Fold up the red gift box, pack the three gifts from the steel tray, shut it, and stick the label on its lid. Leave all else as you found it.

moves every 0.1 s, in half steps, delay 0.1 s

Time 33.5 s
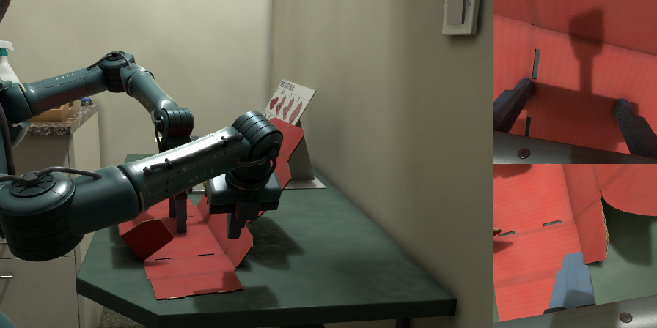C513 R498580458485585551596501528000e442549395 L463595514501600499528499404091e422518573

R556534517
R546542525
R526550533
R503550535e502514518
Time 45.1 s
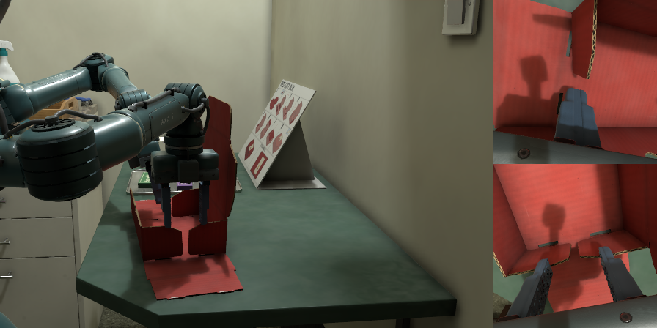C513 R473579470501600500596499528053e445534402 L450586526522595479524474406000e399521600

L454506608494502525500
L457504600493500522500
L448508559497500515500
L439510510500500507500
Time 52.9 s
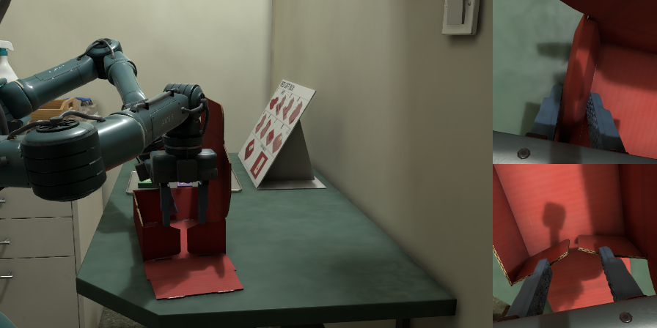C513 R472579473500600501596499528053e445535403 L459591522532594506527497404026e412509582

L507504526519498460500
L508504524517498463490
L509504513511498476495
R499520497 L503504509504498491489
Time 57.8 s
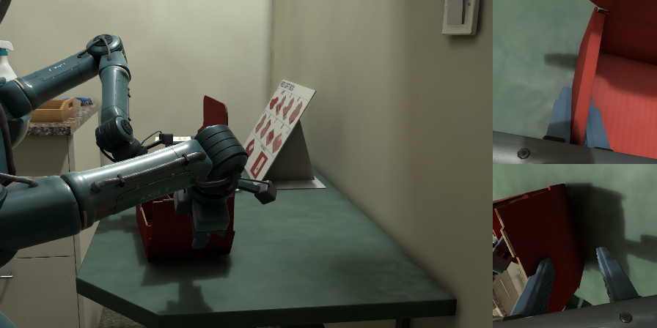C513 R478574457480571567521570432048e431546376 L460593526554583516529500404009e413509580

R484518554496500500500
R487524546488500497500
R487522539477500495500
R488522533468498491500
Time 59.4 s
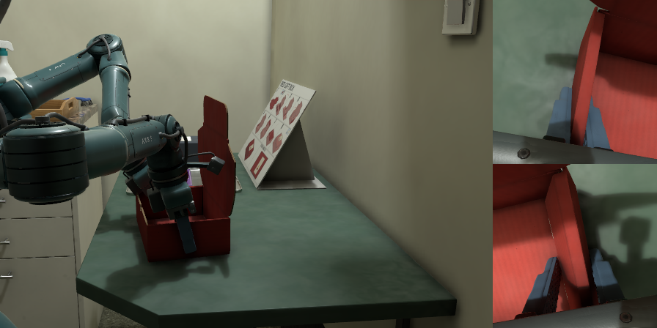C513 R474591474527596510529502404028e442533395 L461593526554583516529500404009e413509579

R515500488509500456490
R516500489510500459490
R513502491506502473480e492502483
Re498494496 L501504498502502497500
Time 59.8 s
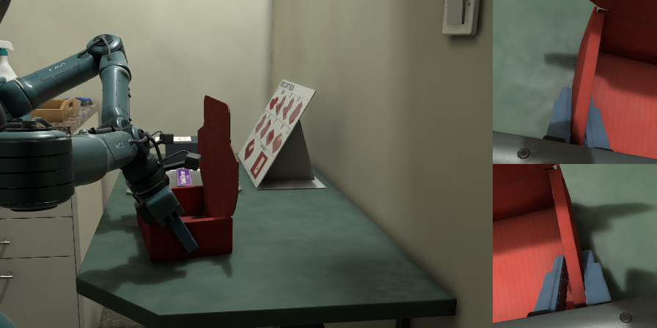C513 R476590473553583517530501405013e439535389 L461593526554583517530500405009e413509579

R506504499
hold
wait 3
R504518500500502500504 L501504498501502498504
R504534500
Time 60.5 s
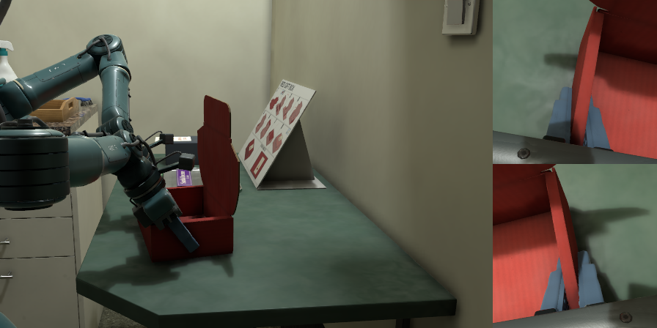C513 R476590472554582517530500405009e439534389 L461593526554583517530500405009e413509579

R504546498
R504556498 L501504498
R501554498
R502550497500502504504 L501502498500502496510
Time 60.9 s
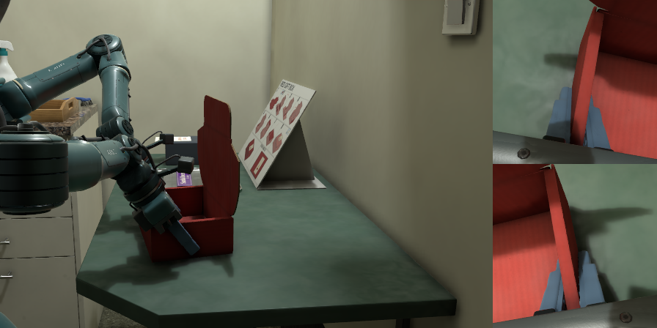C513 R477592473555581517530499405010e440535389 L461593526553583517530500405009e414509579

L503498499e498494499
R504542498500502500500 L506494502501500498504e498490496
R504528498 L511490502
R504512498 L511482502499498502500
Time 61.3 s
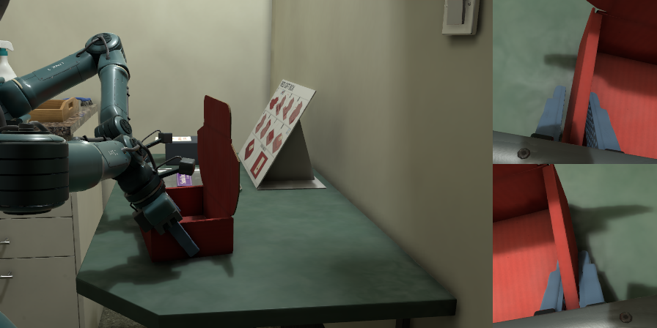C513 R477592472554582517530499405009e440535389 L461592526555582517530500405022e413507579

R504508498 L506462502492500512500
L500440500484504521500
L497430498482506524500
L496434502479506525494
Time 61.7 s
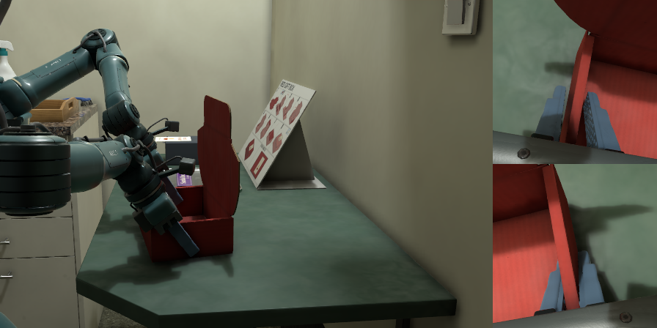C513 R477592472554582517530500405009e440535389 L462582527547588510529496404022e406504584

L501454524472506525500
L505474551464506527494
L505484565460506524494
L507484566460506524496
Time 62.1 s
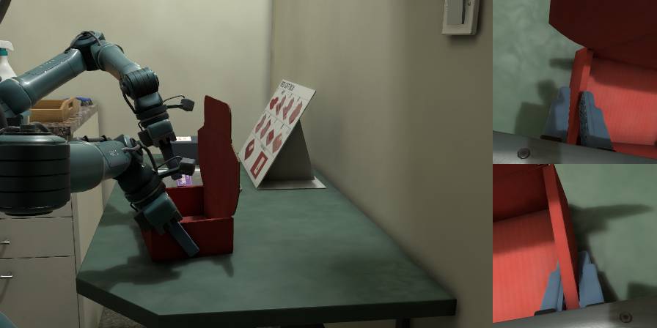C513 R477592472554582517530500405009e440535389 L462573533530595489527480406010e396511598

L507484566462508526497
L510482561463508521497
L530482546463504509500e490530515
L552484526466502497500e508522503
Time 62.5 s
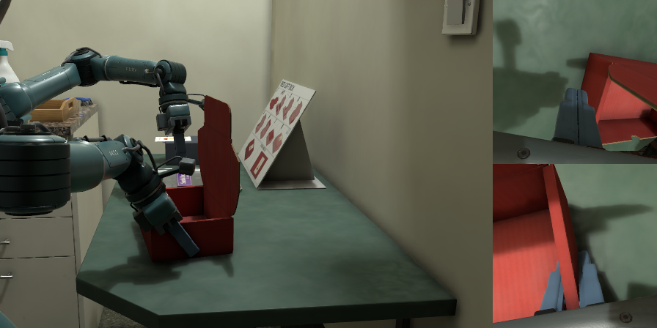C513 R477592472554582517530500405009e440535389 L464569547514591461528459413000e390520605

L563484505470500490500e519520496
L559484490473500490500e527520491
L543484466483500494500e529506485
L521488449493500496500e523492484
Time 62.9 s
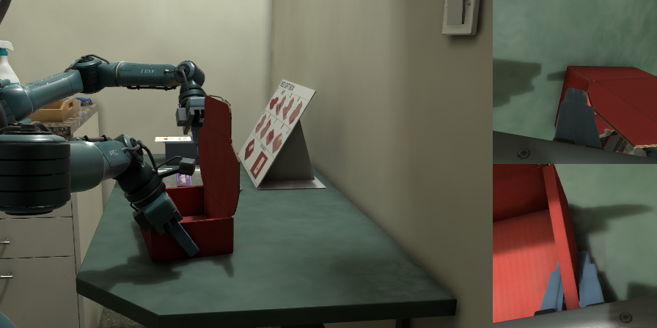C513 R477592472554582517530500405009e440535389 L475566548518581444525441423000e394523604

L488492456508500488500
L461498475519498481500
L453500477521498478500
L458502466521498478500
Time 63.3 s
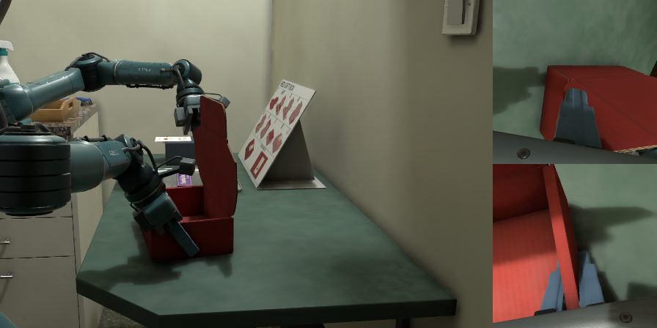C513 R477592472554582517531500405009e440535389 L472564540527582449519443420000e391520604

L468502453522498476500
L480502446522496476500
L495500442522496476500
L509500442521496478500e533450460
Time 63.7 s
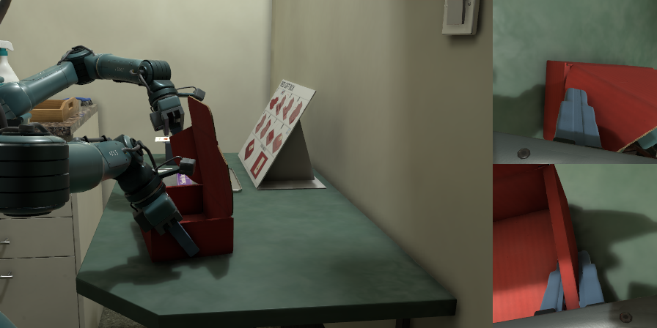C513 R477592472554582518531500405009e439536389 L466564531542583463513454412000e390514602

L523500446515496484500
L534502451507498493500
L544504464504500498500
L550502478
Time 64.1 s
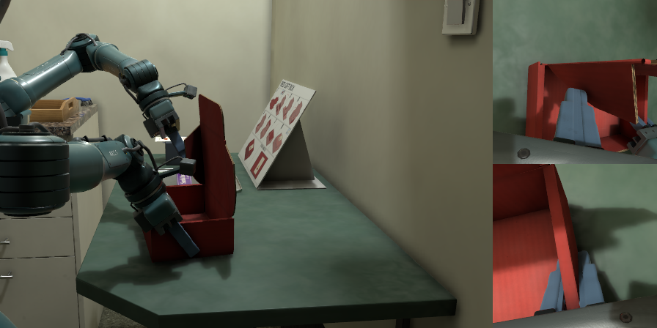C513 R477592472554582517529500404009e440535389 L470564521551581472511462408000e397508595

L548502493
L540502504
L523500508
L509500504
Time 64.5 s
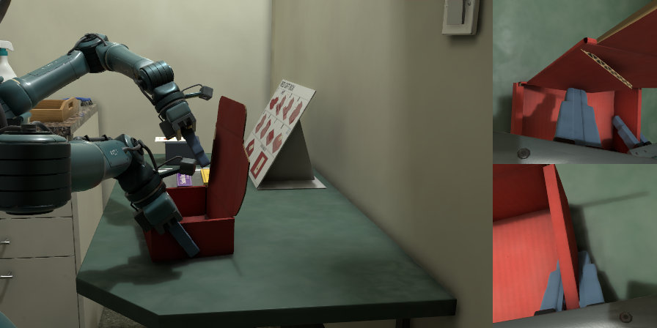C513 R477592472554583516529499404009e440535390 L480564519551582472510462408000e403508590

hold
hold
R503508502501498498490 L463502491494502513510
R503506502501498498510 L424504482488506526520e478502519
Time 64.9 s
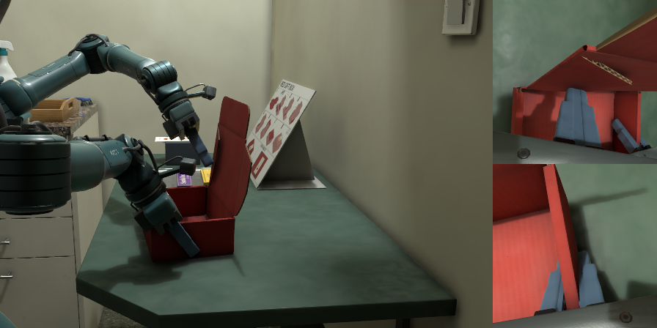C513 R477592472554583516529500404009e440535390 L480564519550582472510462408000e403508591

R509500504 L418510487485506531500e477510525
R516494505501500498509 L432518499482504531521e480520527
R520488506501502498500 L443528515481504533500
R518480505500502500500 L450538530482504531504
